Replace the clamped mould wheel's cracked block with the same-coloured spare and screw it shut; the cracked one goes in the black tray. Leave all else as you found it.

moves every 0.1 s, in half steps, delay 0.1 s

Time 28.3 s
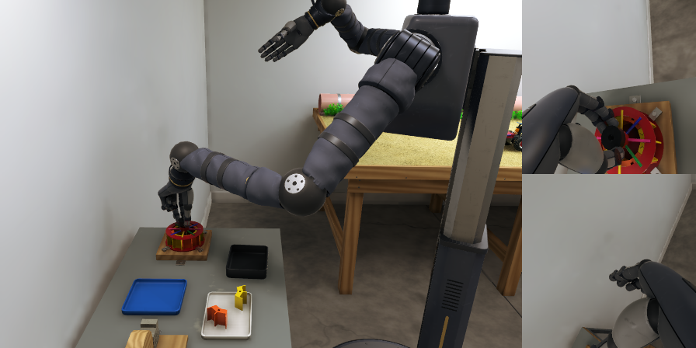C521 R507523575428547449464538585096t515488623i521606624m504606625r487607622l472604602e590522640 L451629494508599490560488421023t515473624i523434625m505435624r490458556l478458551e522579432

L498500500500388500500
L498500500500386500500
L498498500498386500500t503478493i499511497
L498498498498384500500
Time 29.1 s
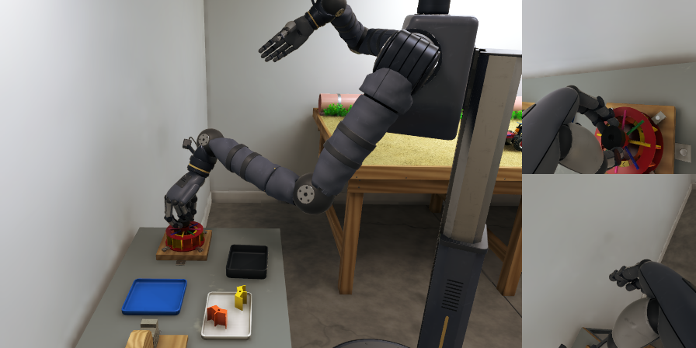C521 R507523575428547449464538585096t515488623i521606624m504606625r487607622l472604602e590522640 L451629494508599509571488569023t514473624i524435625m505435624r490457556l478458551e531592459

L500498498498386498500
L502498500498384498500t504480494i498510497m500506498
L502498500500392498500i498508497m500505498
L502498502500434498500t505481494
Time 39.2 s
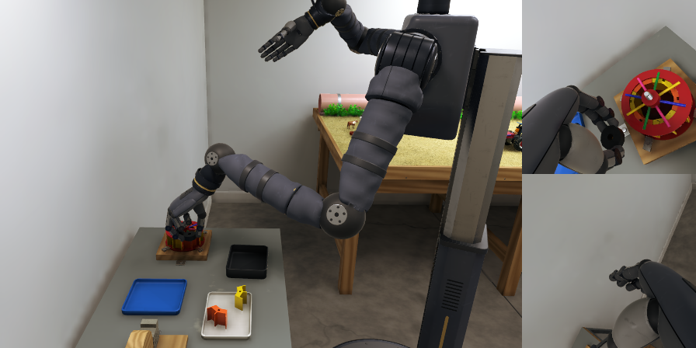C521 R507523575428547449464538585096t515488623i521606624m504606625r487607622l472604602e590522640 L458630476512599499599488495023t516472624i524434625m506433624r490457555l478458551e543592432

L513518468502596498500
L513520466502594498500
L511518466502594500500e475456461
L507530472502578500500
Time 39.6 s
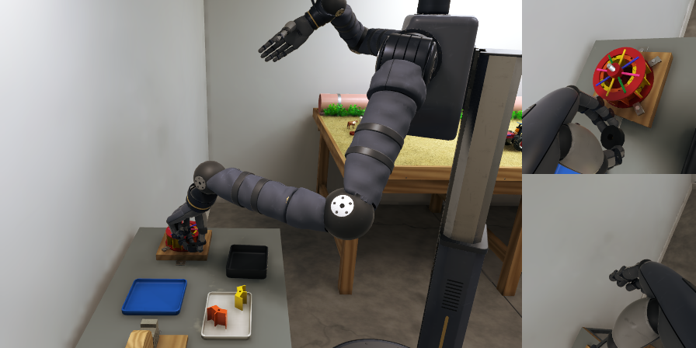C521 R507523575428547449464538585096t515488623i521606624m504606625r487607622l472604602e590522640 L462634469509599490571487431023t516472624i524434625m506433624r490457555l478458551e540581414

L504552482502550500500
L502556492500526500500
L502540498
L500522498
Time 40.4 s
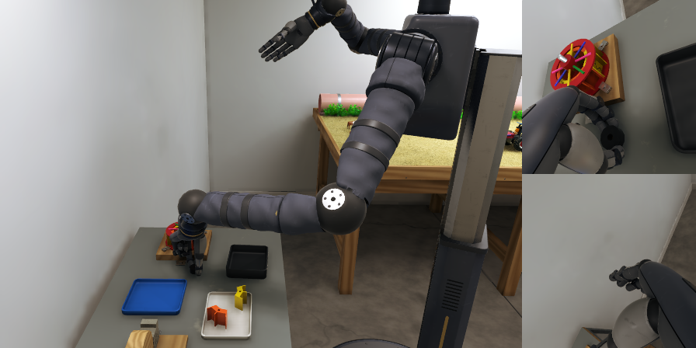C521 R508523575428547449464538585096t515488623i521606624m504606625r487607622l472604602e590522640 L463646465504599489537488408023t515472624i524435625m506433624r490457555l478458551e537580415

Lt500494498i499503499m500503499
Lt501500500i500499500m499500500
Lt501501500i500498500m499498500
Lt500502500i500497500m500497500
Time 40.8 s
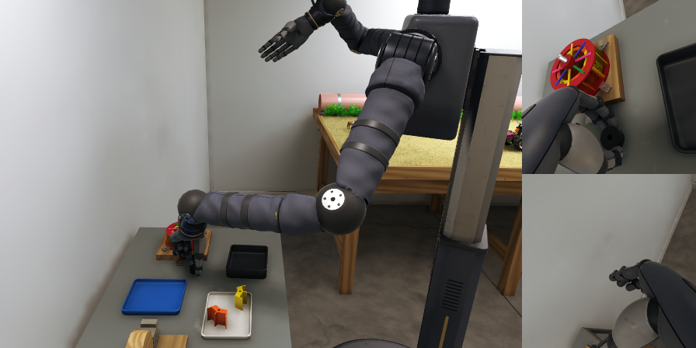C521 R507523575428547449464538585096t515488623i521606624m504606625r487607622l472604602e590522640 L463646465504599489537488408024t515473623i524434625m506433624r490457555l478458551e537580415

Lt500503500i500496500m500496500
Lt500507500i500491500m500494500r500502502l500501502
L500502500i500490501m501495501r500501503l500501503
Li500489501m501494501r500502507l501502505
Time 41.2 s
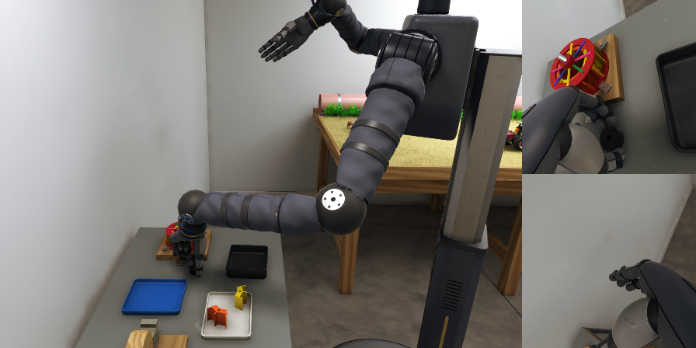C521 R507523575428547449464538585096t515488623i521606624m504606625r487607622l472604602e590522640 L463646465504599488537488408031t516477624i524432624m505429624r490457556l478458551e537580415

Lt500503500i500490501r500500505l501501503
Lt500502501i500491502m501495501r500501503l501502504
L500494502i500492502r500500502
L500478502i501493501l501501503
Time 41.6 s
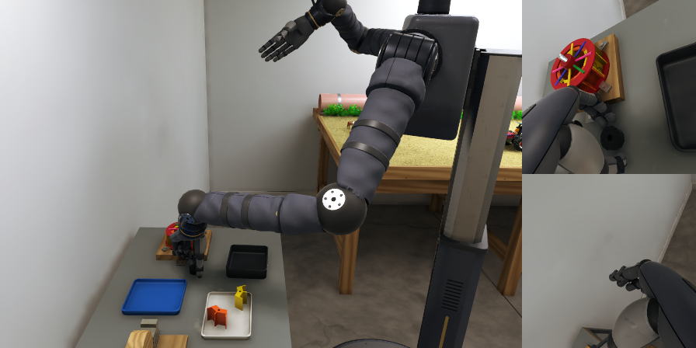C521 R508523575428547449464538585096t515488623i521606624m504606625r487607622l472604602e590522640 L463646465504599489537488408042t515482624i523425625m506424625r490459562l479460556e537580415

L496456508i501498500m500501500r500500502l500500502
L492438516i500504500m499502500r500500502
L490438520i500505500
L492452518i500505500r500500502
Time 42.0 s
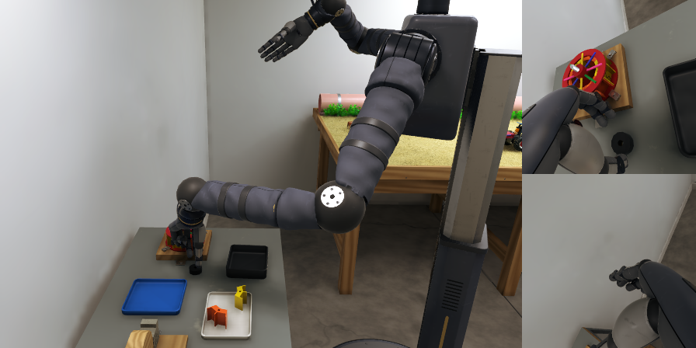C521 R507523575428547449464538585096t515488623i521606624m504606625r487607622l472604602e590522640 L462638467504599488537488408047t515483625i524419626m507423626r490459564l479461559e536578413

L496474512r500501501
hold
hold
hold
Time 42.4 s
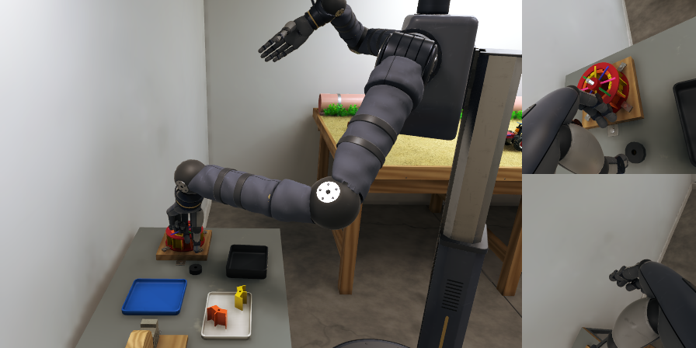C521 R507523575428547449464538585096t515488623i521606624m504606625r487607622l472604602e590522640 L461631469504599488537487408044t515483625i524424626m506424626r490460566l478461559e534576413

hold
Lt499501500i499498500m500502499
L500500502t500508501i498490501m499513493
Lt500518501i495480501m499528476
Lt500525499i495475498m500530463
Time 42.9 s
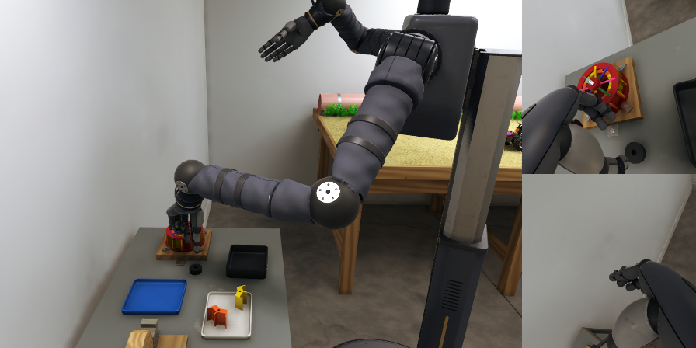C521 R507523575428547449464538585096t515488623i521606624m504606625r487607622l472604602e590522640 L461631469504599488537488408047t515487625i523418627m505432621r490460566l478461559e534576413

Lt500522497i494481496m501519459
Li495490497m501506473
Lm501501489
Li499499500m500500495
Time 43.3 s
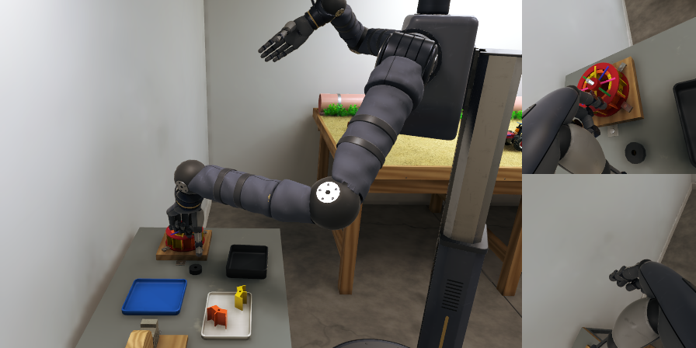C521 R507523575428547449464538585096t515488623i521606624m504606625r487607622l472604602e590522640 L461631469504599488537488408070t515511623i516395624m506457577r490460566l478461559e534576414

hold
hold
hold
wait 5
L498484506500500504500t500488502i500505502
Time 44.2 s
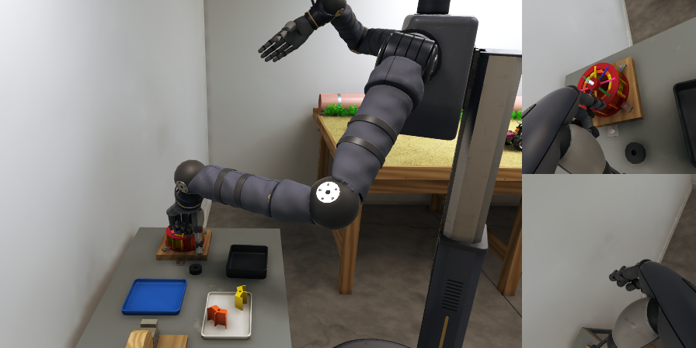C521 R507523575428547449464538585096t515488623i521606624m504606625r487607622l472604602e590522640 L461631469504599488537488408071t515512623i515395624m506457574r490460566l478461559e534576414

L494468518498500512500t500482502i500511502
L487466550495500530500i500511501
L480474580491502548500t500488500i500512500
L474478595491504556500t500489500i500510500
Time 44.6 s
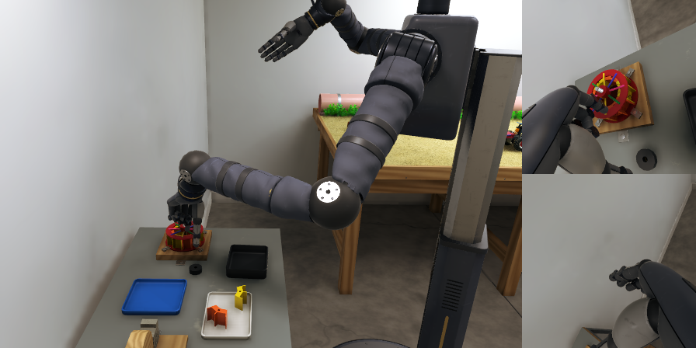C521 R507523575428547449464538585096t515488623i521606624m504606625r487607622l472604602e590522640 L459626474493599486538490408051t515497625i515405626m506457574r490460566l478461559e534576414

L474478593491504556500t500487500i500512500
L482490568493504542500t500487500i500512500
L489502540497504526500i500511500
L494504516498502512500t500498500i500506500
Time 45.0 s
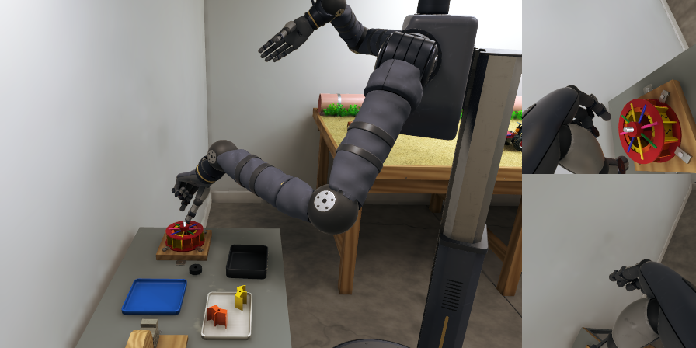C521 R507523575428547449464538585096t515488623i521606624m504606625r487607622l472604602e590522640 L453622493457588481538499407030t515483625i515419626m506457574r490460566l478461559e536584422

Lt500499500i500505500
hold
Lt500493498i500509498m500500499r500500499l500500499
L500504500t500497499i500504499m500499500r499500500l501500500
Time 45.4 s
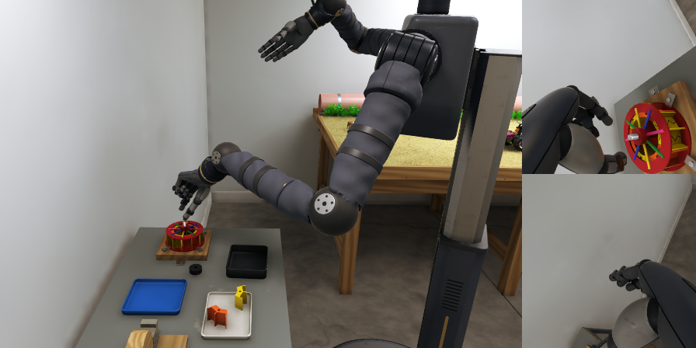C521 R507523575428547449464538585096t515488623i521606624m504606625r487607622l472604602e590522640 L452622495452586481537500407023t515480625i516426626m506457574r490460566l478461559e536585424

L500514500500498500500t500501500i499500500
L500526500t500503501m500500501r500500501l500500501
L500536498500498500500
L502538500500498500500
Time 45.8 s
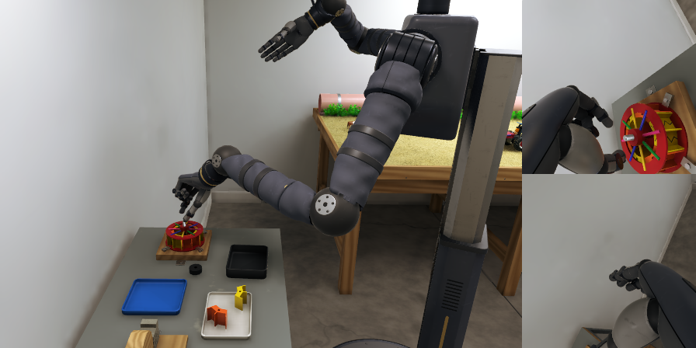C521 R507523575428547449464538585096t515488623i521606624m504606625r487607622l472604602e590522640 L452625495452586480538500407021t515478624i515428625m506456574r490460566l479461559e537586425

L502534500
L500526500
L500514500
L500504500
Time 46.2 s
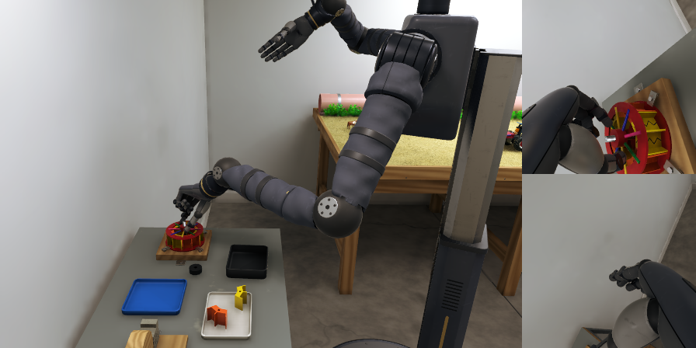C521 R507523575428547449464538585096t515488623i521606624m504606625r487607622l472604602e590522640 L452633495453586480539500408021t515479625i515428625m506457574r490460566l478461560e539588426

hold
hold
Lt500495500i500504500
Lt500494500i500510500
Lt500494500i500508500
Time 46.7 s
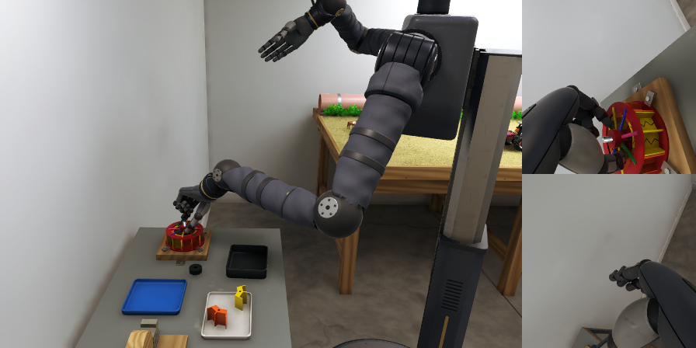C521 R507523575428547449464538585096t515488623i521606624m504606625r487607622l472604602e590522640 L452633495452586480539500408020t515478625i515428625m506457574r490460566l478461560e539588427

Lt500495500
Lt500495500i500503500
Lt500498499i500504499
Lt500494498i501509498m500500498r500499498l501500498
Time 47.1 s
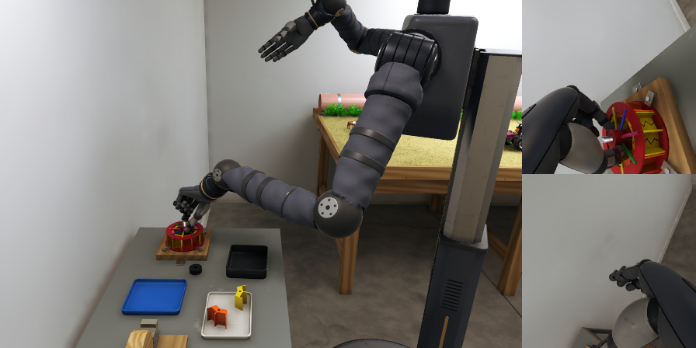C521 R507523575428547449464538585096t515488623i521606624m504606625r487607622l472604602e590522640 L452633495453586480539500408010t515471625i515436626m506457574r490460566l478461560e539588427

Lt501489497i502513496m500500497r500500497
L500496500t501488496m500500497l501499497
L500480500t501487496i502512496m500500497r500500497
L502462500i502512496m500500497r500500497l501500497
L510450504t501488497m500500497r500500497l500500498e498496494
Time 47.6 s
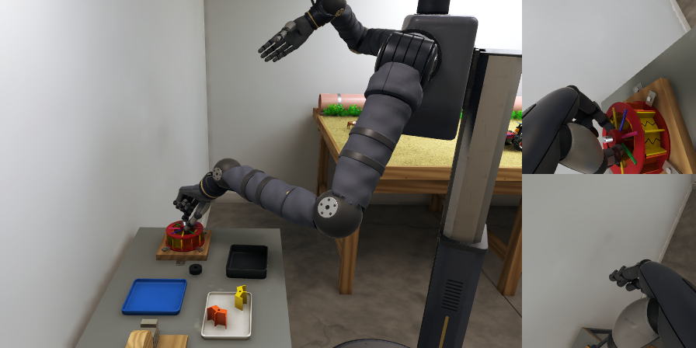C521 R507523575428547449464538585096t515488623i521606624m504606625r487607622l472604602e590522640 L452632495453586480539500408008t515470624i515438625m506457571r490460563l479460557e539588426

L522448510m500500497r500500497l500500498e504500496
L556472521i502513496m500500497r500500497l500500498
L585498530
L605516538m500500497r500499497l500499498
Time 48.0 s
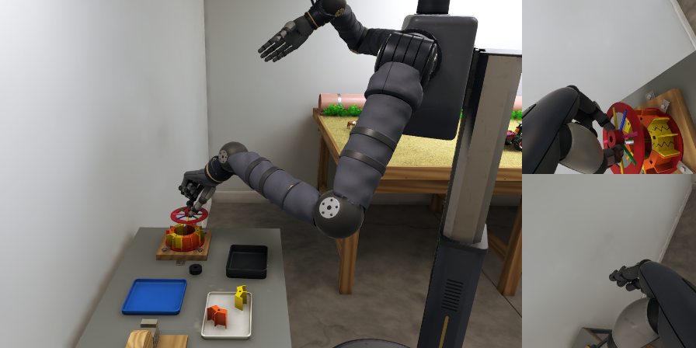C521 R507523575428547449464538585096t515488623i521606624m504606625r487607622l472604602e590522640 L458623497452586480539500408008t515470624i515438625m506457567r490460560l479460554e540588425

L611526542
L599550536
L575572528m500499498r499499499l500499499
L540582517
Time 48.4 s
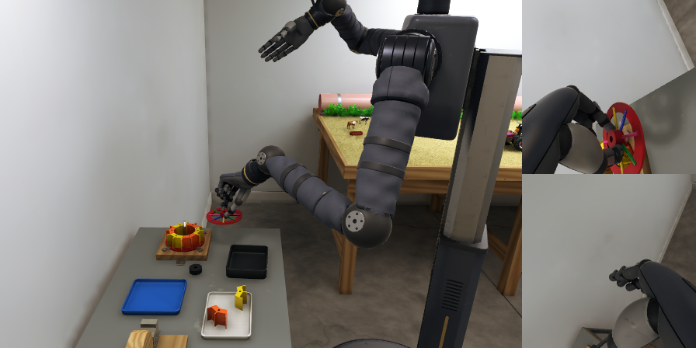C521 R507523575428547449464538585096t515488623i521606624m504606625r487607622l472604602e590522640 L480629505452586480539500408008t515470624i515438625m506457564r491459557l479459552e555594427

L514578506
L502558500m500499499r500498499
L498536498
L500516498
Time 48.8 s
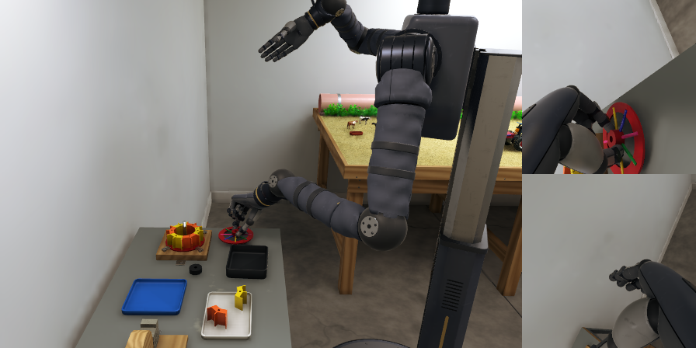C521 R507523575428547449464538585096t515488623i521606624m504606625r487607622l472604602e590522640 L485645507452586480539500408009t515470624i515438625m506455563r490458556l478459551e563597430

hold
hold
hold
L498502500t501490498i501509498
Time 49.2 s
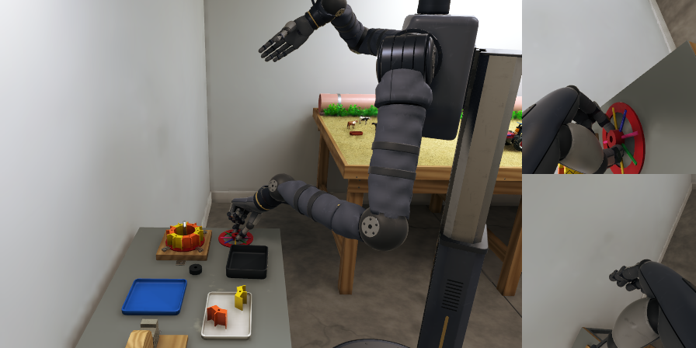C521 R507523575428547449464538585096t515488623i521606624m504606625r487607622l472604602e590522640 L486647507452586480539500408009t515470624i515438625m506455562r490457556l478459551e563597430

Lt500497499i500503499
Lt500501500i500499500
Lt500502500i500498500
Lt500503500i500497500
Lt500504500i500496500
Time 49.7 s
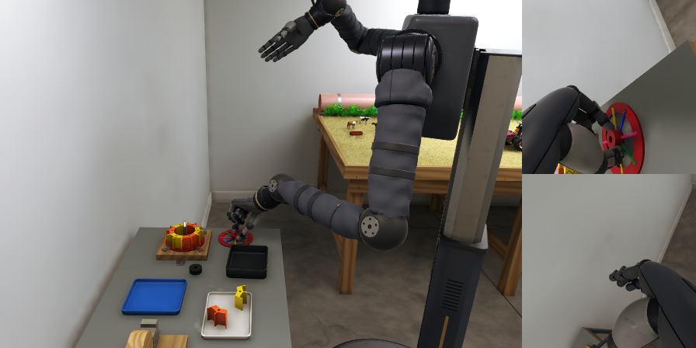C521 R507523575428547449464538585096t515488623i521606624m504606625r487607622l472604602e590522640 L485647507452586480539500408012t515472624i515436625m506455562r490457556l478459551e563597430

Lt500505500i500494500m500501505r500502504l500501502
Li500493500m500501506l500502505
Li500494500m500500506r500502507l500501504
Li500495500m500500506r500500504
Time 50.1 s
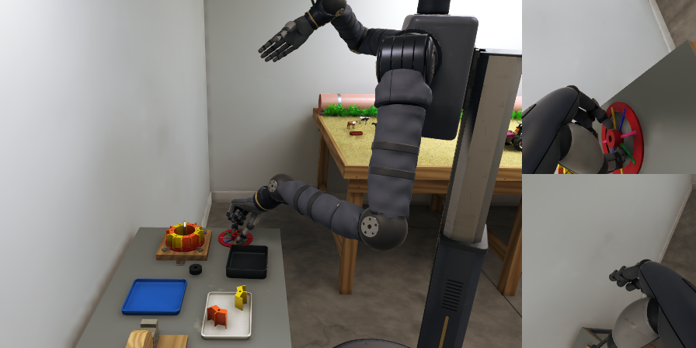C521 R507523575428547449464538585096t515488623i521606624m504606625r487607622l472604602e590522640 L485647507453586480539500408019t515477624i515430625m506456567r490459559l478460554e563597430

L500498500m500500505r500500504l501500502
L500484500t501500500i500500501m500501505r500501504l501501504
L496468498502496500500t500495500i500504500r500501503l501501503
L478452488506480502500t501490499i501509499m500500499r500500499l501500500
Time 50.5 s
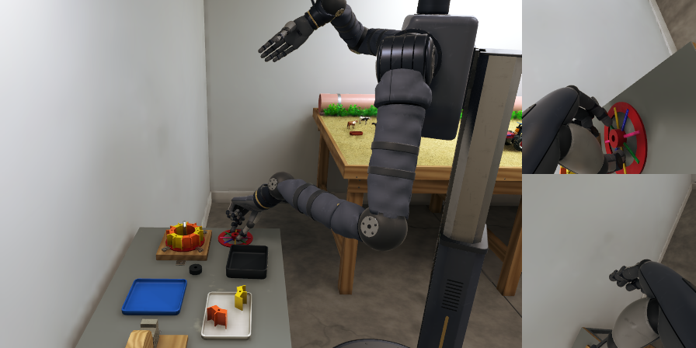C521 R507523575428547449464538585096t515488623i521606624m504606625r487607622l472604602e590522640 L485645507453586480539500408021t515477624i515427626m506456573r490460565l479461558e563597430

L457444475510462502500t500499500i500503499m500500501r500500501l500500501
L437444463516442506500t500504500i500499500r500500501
L423448456518428510500
L425456458516426510500e496518572
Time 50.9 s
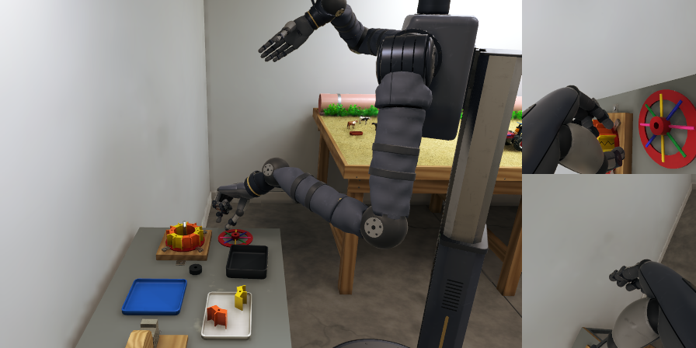C521 R507523575428547449464538585096t515488623i521606624m504606625r487607622l472604602e590522640 L475633500458587473567510426016t515475624i516430625m506457574r490460566l479461559e565600436

L433464463514434512500e467506543
L451480471508454512500e469502525
L472494483504472508500e480500514
L488500492e488498504
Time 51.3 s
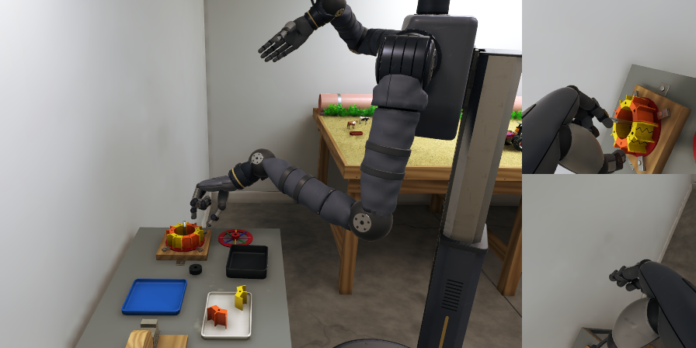C521 R507523575428547449464538585096t515488623i521606624m504606625r487607622l472604602e590522640 L463627493465587465590521461019t515477624i516430625m506456575r490460566l479461560e561602447

L496500498500496502500
hold
hold
L496516500t500496500i499503500
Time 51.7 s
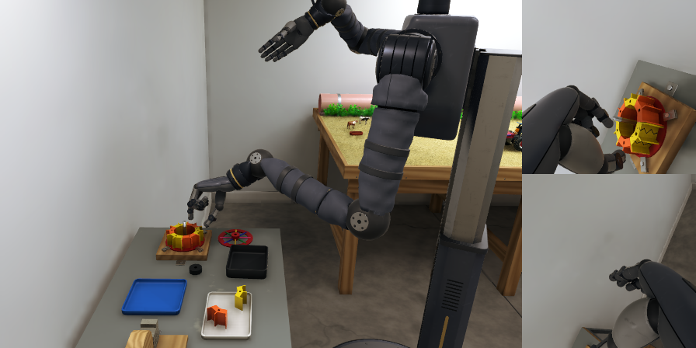C521 R507523575428547449464538585096t515488623i521606624m504606625r487607622l472604602e590522640 L462627492465587464591522465019t515477624i516430625m506456575r490460566l479461560e560602448

L492530500i499504500
L492536500t500496500i500504500
L494536502t500497500i500504500
L498532502t500499500
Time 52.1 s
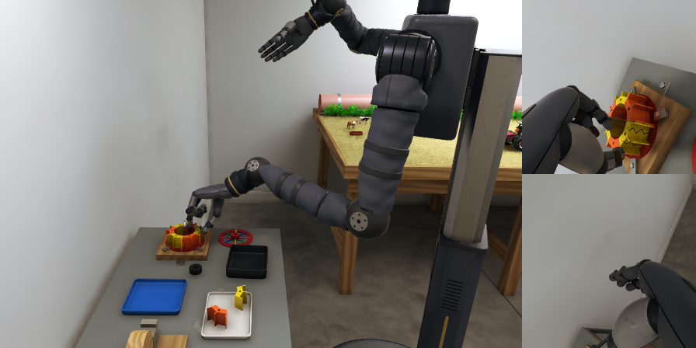C521 R507523575428547449464538585096t515488623i521606624m504606625r487607622l472604602e590522640 L460633492465587464591522465013t515473624i515433625m507457574r490460566l479461560e560602449

L500526500t501494499i501507499m500500498r500500498l500500498
L500516498t500501500i500501500m499500500r499500500l501500500
Lt500496499i501505499m500500499r500500499l500500499
Lt499501501i499498501m500500501r500500501l500500501
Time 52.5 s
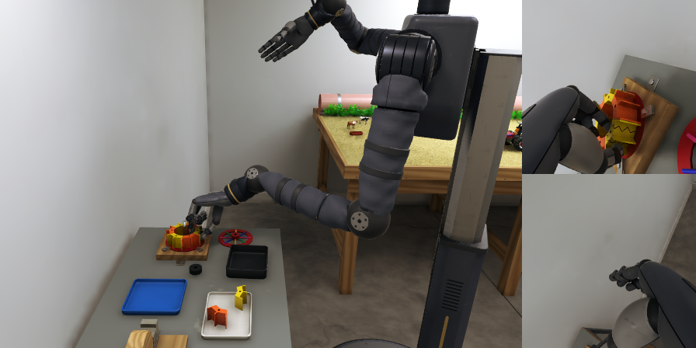C521 R507523575428547449464538585096t515488623i521606624m504606625r487607622l472604602e590522640 L460638493465587464591522465008t515470624i516437625m506457574r490460565l479461559e561602450

L500500500t500497500i500503499m501500500
L500500500500500498500t500499501i500502501m500500501
Lt500496500i500504500
hold
Lt500496500i501504500
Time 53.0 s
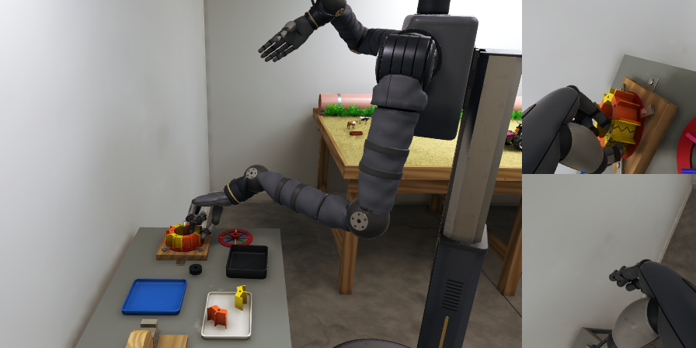C521 R507523575428547449464538585096t515488623i521606624m504606625r487607622l472604602e590522640 L460638493466587464591521465005t515468624i516440626m507457574r490460566l478461559e560602450

Lt500496500
Lt500499500i500502500
Lt500495498i500506497m500500499r500500499l501500499
Lt501491497i502511496m500500497r500500497l501500497
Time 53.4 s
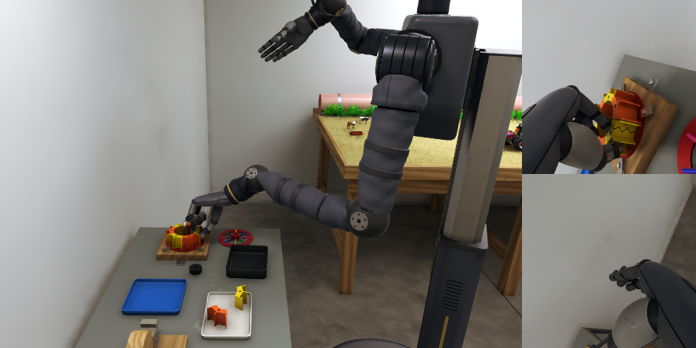C521 R507523575428547449464538585096t515488623i521606624m504606625r487607622l472604602e590522640 L460638493466587464591521465002t515466625i516441626m506457575r490460566l478461559e560602450

L500498500t501488496i502513495
L500480500i502512496m500500497r500500497
L502462500t501488496m500500497r500500497l501500497
L508448496m500500497
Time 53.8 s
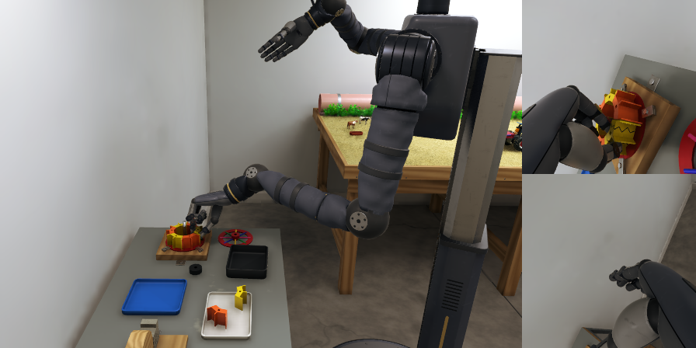C521 R507523575428547449464538585096t515488623i521606624m504606625r487607622l472604602e590522640 L460637493466587464591521465000t515465624i516443625m506456572r490460563l479461557e560602450

L518444490m500500497r500500497
L543462473500502500500m500500497r500500497l500500498
L571488456500504500500e561494437
L595506442500504500500m500500497r500499497l500499498e584484420
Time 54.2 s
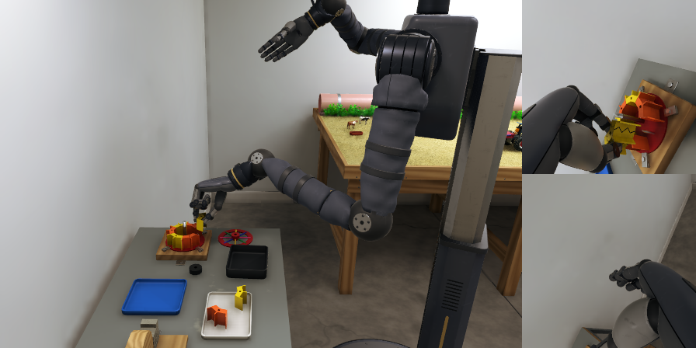C521 R507523575428547449464538585096t515488623i521606624m504606625r487607622l472604602e590522640 L464626490465587464591521464000t515465624i516443625m507456568r490460560l479461554e563602446

L605512436500504500500
L603514436500504500500m500500497l500499499
L591516446500504500500
L561518463500504500500m500499498r499499499l500499499
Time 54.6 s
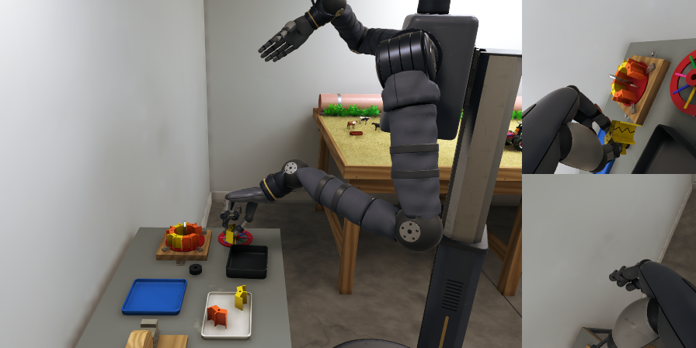C521 R507523575428547449464538585096t515488623i521606624m504606625r487607622l472604602e590522640 L486628477464587466589522461000t515465624i516443625m507456565r490459557l479460552e583596428

L534520479
L514514490498500500500
Lr500498499l500499500
hold
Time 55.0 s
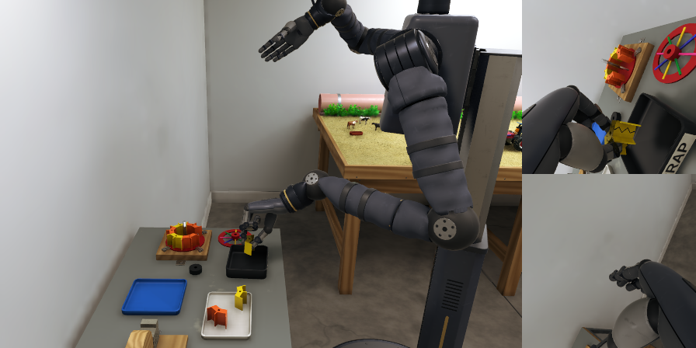C521 R507523575428547449464538585096t515488623i521606624m504606625r487607622l472604602e590522640 L495632471463587466589522459001t515465624i516443625m507455563r490459556l478459551e593591422

hold
L496514502500500494500
L492530502500500490500
L492538502500500492500
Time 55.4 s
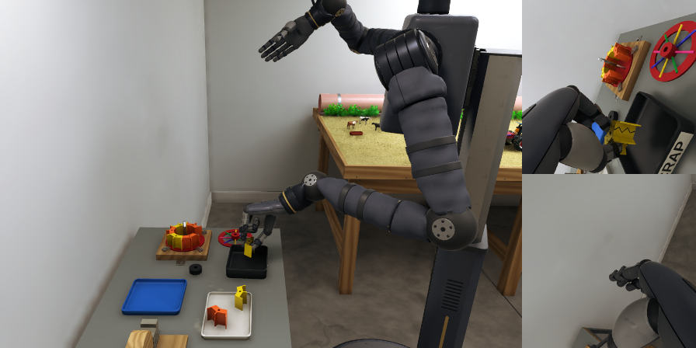C521 R507523575428547449464538585096t515488623i521606624m504606625r487607622l472604602e590522640 L495634471465587466589519459001t515465624i516443625m507455563r490457556l478458551e593592423

L496542500
L500534500500500498500
L502522500
L500512500
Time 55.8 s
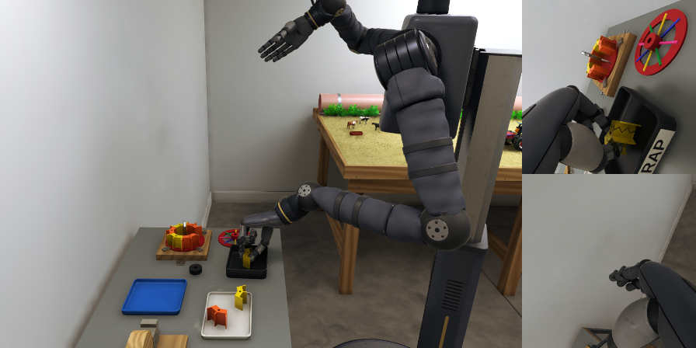C521 R507523575428547449464538585096t515488623i521606624m504606625r487607622l472604602e590522640 L494642471468588466590516459001t515465624i516443625m507455563r490457556l478458551e591593425

L500504500
Le496498492
hold
hold
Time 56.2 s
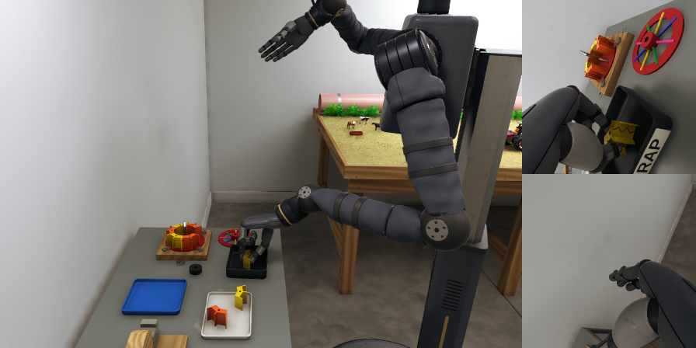C521 R507523575428547449464538585096t515488623i521606624m504606625r487607622l472604602e590522640 L494643471468588466590517459001t515465624i516443625m507455563r490457556l478458551e591593424

Lt502491497i502509497
Lt501497499i501503499
Lt500501500i500499500
Lt500502500i499498500
Lt500503500i499497500
Lt500504500i499496500
hold
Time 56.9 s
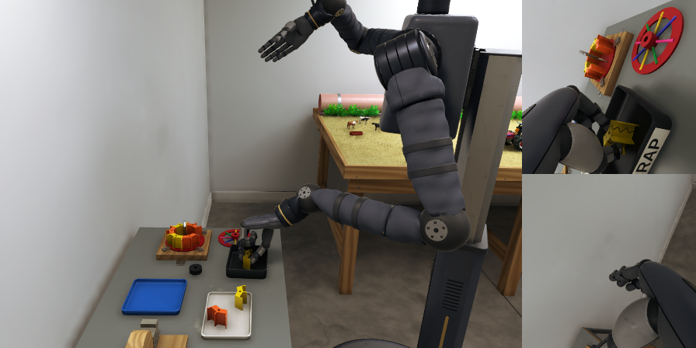C521 R507523575428547449464538585096t515488623i521606624m504606625r487607622l472604602e590522640 L494643471468588466590516459005t515467624i516440625m507455563r490457556l478458551e590593424

Li500496500m500502503r500502504l501502502
Lt500501500m500501504r500501503l500501502
Li500498500m500501508r500502507l501502506
L500496500t500501501r500500504l500501503
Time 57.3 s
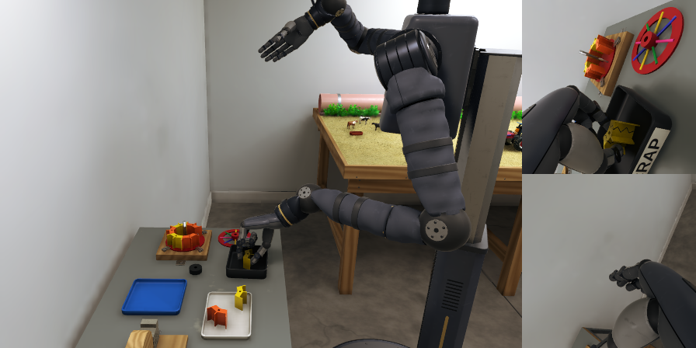C521 R507523575428547449464538585096t515488623i521606624m504606625r487607622l472604602e590522640 L494643471468588466590516459009t515470624i516436625m507456566r490458559l478459553e590593424

L500480500r500501503
L500462492m500500502r500500502l500501503
L497454462500502500500m499500502r500500502
L494456426r500500502
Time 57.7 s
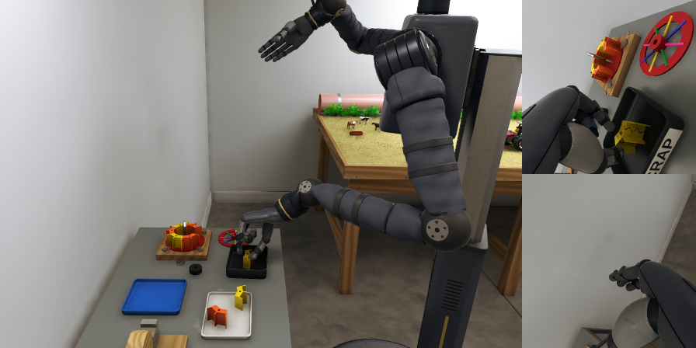C521 R507523575428547449464538585096t515488623i521606624m504606625r487607622l472604602e590522640 L494637470468588466590517459010t515471625i515435625m507457572r490459563l478461557e590592423

L492470396498502502500m500500502r500500502l500500502
L489482380496502502500
L489488382496502502500
L492490394496502502500
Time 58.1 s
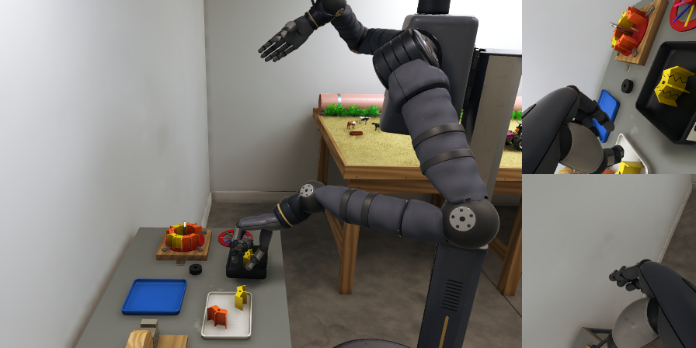C521 R507523575428547449464538585096t515488623i521606624m504606625r487607622l472604602e590522640 L492631447467588465589517457010t515471625i515435625m507457574r490459566l478461560e591580406

L494500424e505450458
L497510456e502474480
L498510480l501500500e502494496
L500504494
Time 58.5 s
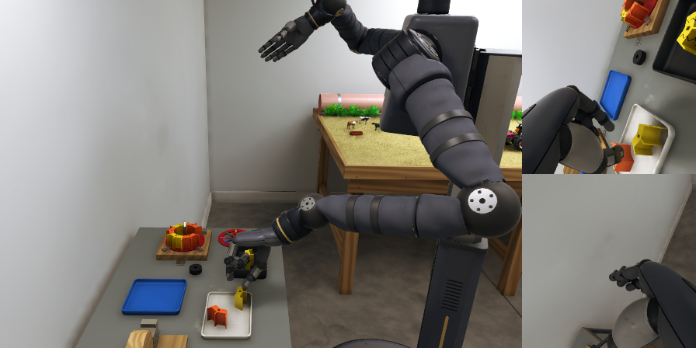C521 R507523575428547449464538585096t515488623i521606624m504606625r487607622l472604602e590522640 L491632433466587464588517456010t515471625i515435625m507457574r490459566l478461560e592569397

hold
Lr500501500
L500502502
L500512504
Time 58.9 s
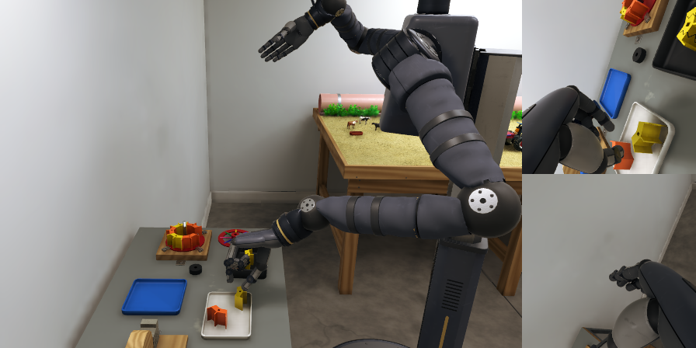C521 R507523575428547449464538585096t515488623i521606624m504606625r487607622l472604602e590522640 L491632432466587464588517456010t515471625i515435625m507457574r490460566l479461560e592569397

L502526506
L502534506
L502536504
L500532500
